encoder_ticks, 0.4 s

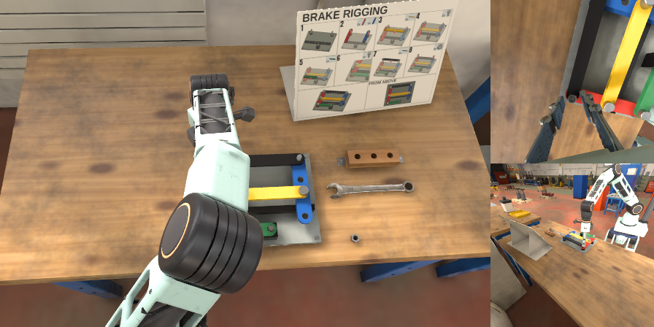R joints 63 44 45 94 -35 57 -117, 478 -280 936, 1 1 -100, -94 -34 -1, 38. Torso joints 363. Base. Camera 76 -222 1812, 38 -14 -91, -23 -97 5
2770,2546,2562,3120,1647,2697,721,38,363,0,0,2048

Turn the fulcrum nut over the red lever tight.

2770,2546,2562,3121,1647,2697,721,0,363,0,0,2048
